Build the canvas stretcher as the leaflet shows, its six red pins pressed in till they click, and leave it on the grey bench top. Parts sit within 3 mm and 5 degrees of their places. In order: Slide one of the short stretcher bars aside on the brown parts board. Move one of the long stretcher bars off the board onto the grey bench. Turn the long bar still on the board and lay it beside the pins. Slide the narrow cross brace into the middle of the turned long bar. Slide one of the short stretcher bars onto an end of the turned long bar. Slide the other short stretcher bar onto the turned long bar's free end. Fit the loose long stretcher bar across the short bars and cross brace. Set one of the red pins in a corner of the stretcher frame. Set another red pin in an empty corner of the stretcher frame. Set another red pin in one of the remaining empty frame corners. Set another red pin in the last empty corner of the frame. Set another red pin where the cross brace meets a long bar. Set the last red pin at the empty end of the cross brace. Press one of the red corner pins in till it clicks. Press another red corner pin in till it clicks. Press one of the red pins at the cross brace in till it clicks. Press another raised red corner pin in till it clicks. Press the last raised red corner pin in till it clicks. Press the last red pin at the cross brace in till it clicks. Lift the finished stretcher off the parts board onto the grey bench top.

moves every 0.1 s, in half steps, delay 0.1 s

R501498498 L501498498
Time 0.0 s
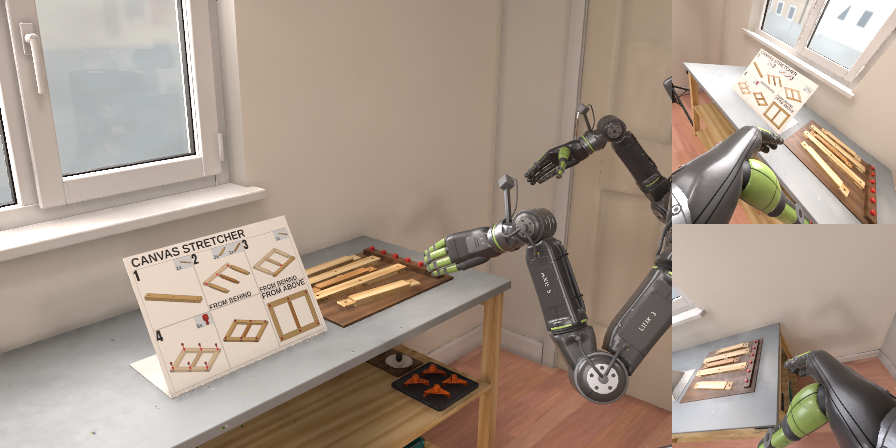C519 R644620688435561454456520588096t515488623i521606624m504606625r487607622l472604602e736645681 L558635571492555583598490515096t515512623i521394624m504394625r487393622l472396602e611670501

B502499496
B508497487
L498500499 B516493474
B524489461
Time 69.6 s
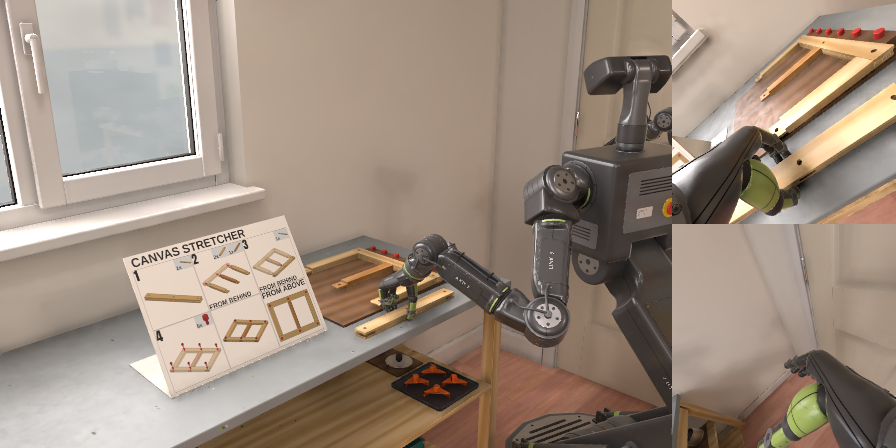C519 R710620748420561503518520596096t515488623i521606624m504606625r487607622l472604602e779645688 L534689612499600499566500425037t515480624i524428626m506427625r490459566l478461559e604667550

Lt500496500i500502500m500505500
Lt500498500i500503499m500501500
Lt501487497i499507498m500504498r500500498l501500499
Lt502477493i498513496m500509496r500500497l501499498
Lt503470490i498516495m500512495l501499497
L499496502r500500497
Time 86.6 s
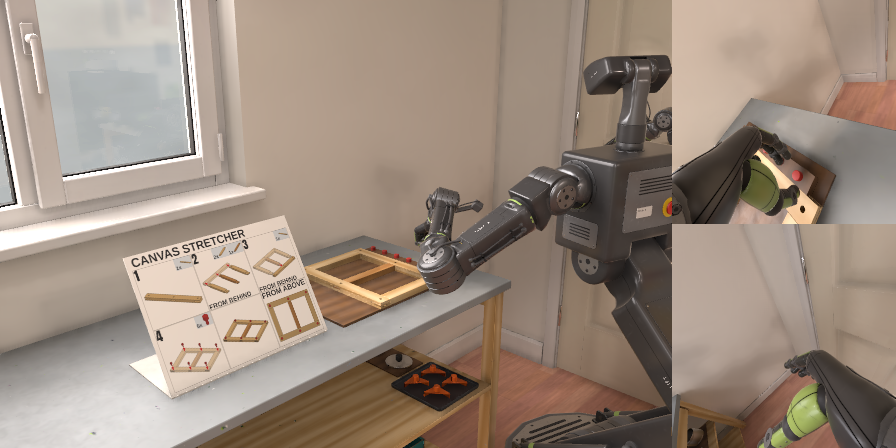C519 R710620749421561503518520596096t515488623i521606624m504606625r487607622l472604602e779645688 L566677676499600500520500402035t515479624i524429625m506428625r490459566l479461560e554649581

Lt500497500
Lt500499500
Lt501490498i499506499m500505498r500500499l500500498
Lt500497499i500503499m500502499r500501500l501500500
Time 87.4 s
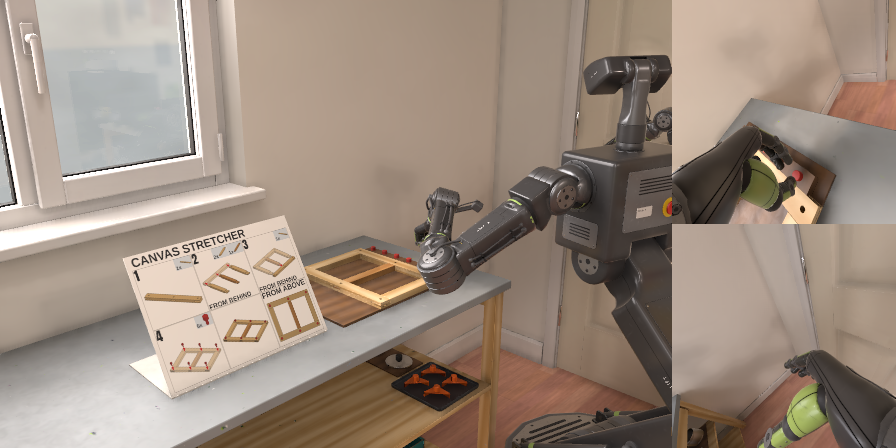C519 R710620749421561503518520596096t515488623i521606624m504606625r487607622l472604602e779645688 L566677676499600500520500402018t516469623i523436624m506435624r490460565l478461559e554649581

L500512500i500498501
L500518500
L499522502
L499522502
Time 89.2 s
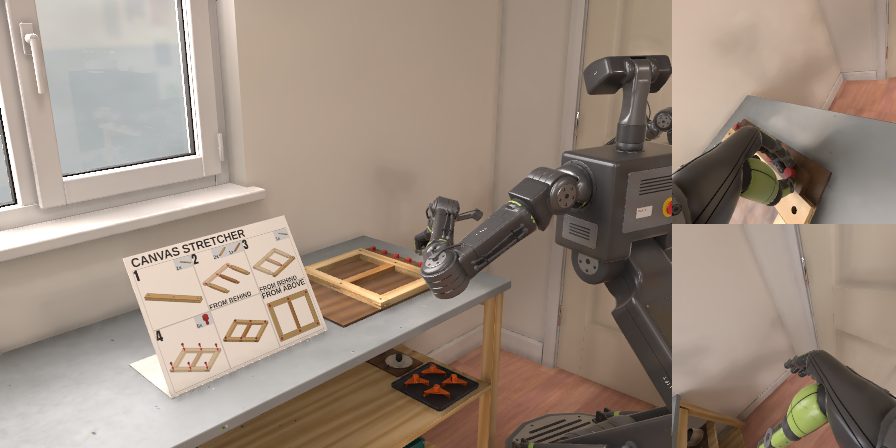C519 R710620749421561503518520596096t515488623i521606624m504606625r487607622l472604602e779645688 L566683677499600500520500402010t515468625i524443626m507442625r490460566l478461560e556651580

Lt502484495i499505497m499504497r500500497l501500497
L500492500t502484495i499507497m500505498
L500484500r500500497l501500497
L498474499t501487496r500500497l501500497
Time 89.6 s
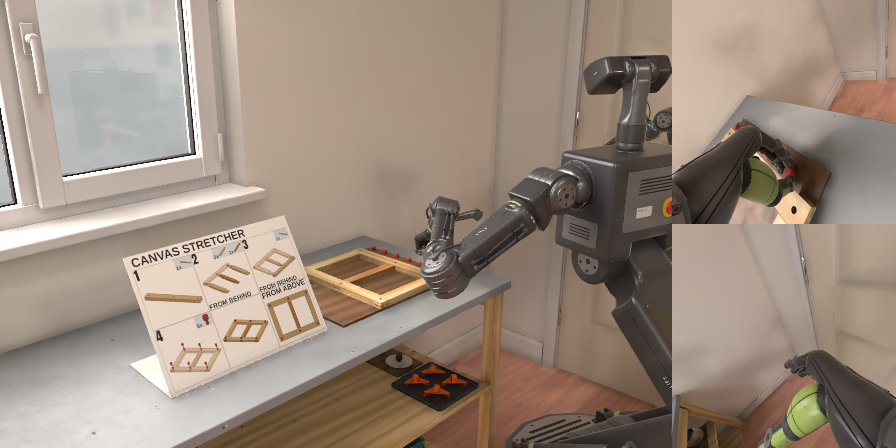C519 R710620749421561503518520596096t515488623i521606624m504606625r487607622l472604602e779645688 L566682677499600499520500402007t515465624i524443625m506443625r490460564l479461557e556651580

L498468499m500506497
L492470493r500500497l500500498
L482478485r500500497l500500498
L465480463e497466456
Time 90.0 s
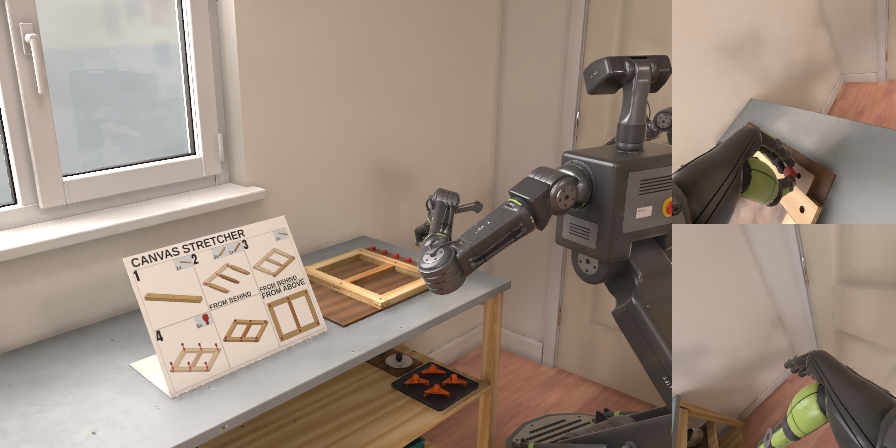C519 R710620749421561503518520596096t515488623i521606624m504606625r487607622l472604602e779645688 L565676676499600500520500402007t515465624i525443625m507443625r491460561l479461554e554648581

L446478445m499505498r499499498l500499498e508466434
L432484431e529492428
L422490423e547520432
L418494418r500499499l500499499e554532443
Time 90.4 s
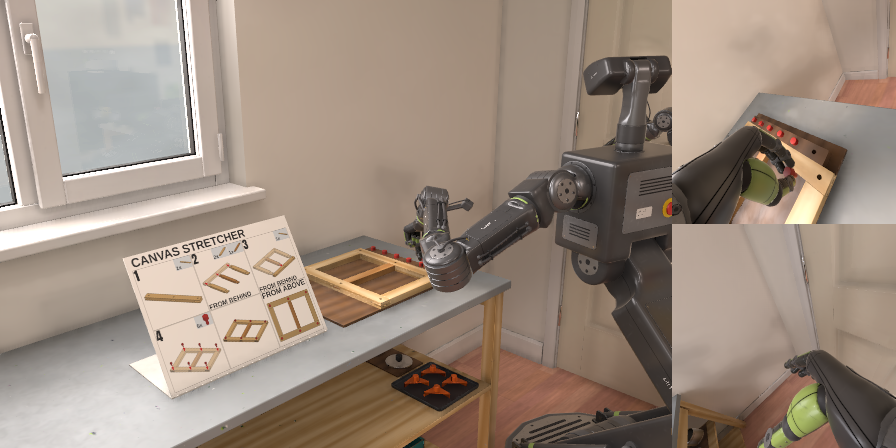C519 R710620749420561503518520596096t515488623i521606624m504606625r487607622l472604602e779645688 L555673665499600500520500402007t515465624i525443625m506443625r490459558l479460552e556643569

L416498417
L414500416
L415502419r500499499l500499499
L424508424
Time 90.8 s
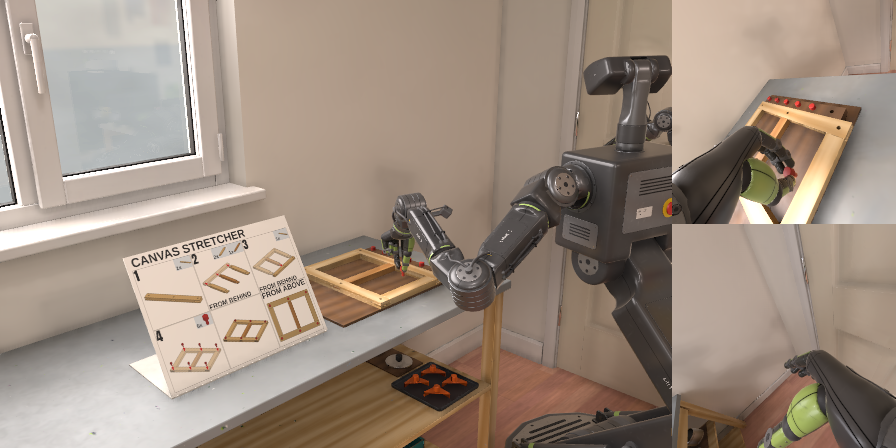C519 R710620748420561503518520596096t515488623i521606624m504606625r487607622l472604602e779645688 L537672647499600500520500402007t515465624i525443625m506443625r490459557l478459551e567649558

L431514433
L448520450
L465522468
L483520483
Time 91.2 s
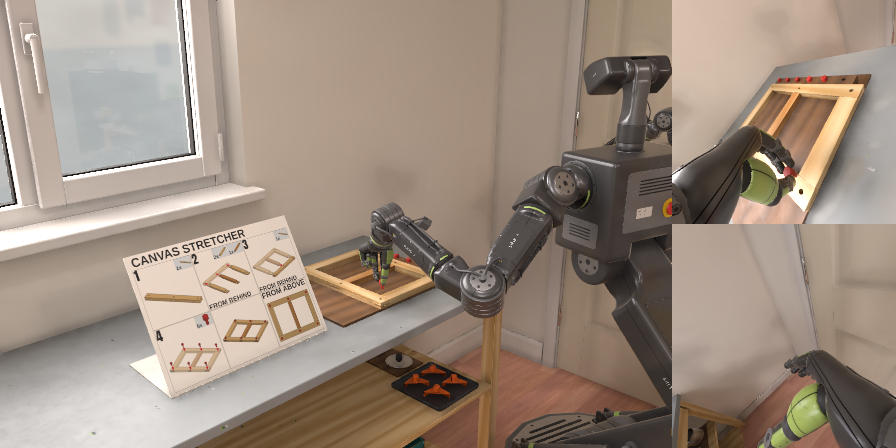C519 R710620748420561503518520596096t515488623i521606624m504606625r487607622l472604602e779645688 L523675632500600500520500402007t515465624i525443625m506443625r490458556l478458551e571651555

L495512496
L499506502499500502500
hold
hold
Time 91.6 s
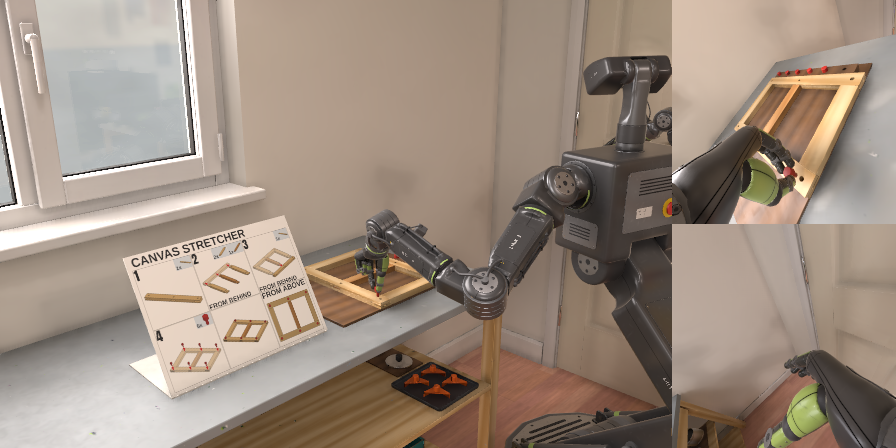C519 R710620748421561503518520596096t515488623i521606624m504606625r487607622l472604602e779645688 L521678630499600500520500402007t515465624i525443625m506443625r490458556l478458551e572652555

hold
hold
Li498508497r500499499
hold
L501498503
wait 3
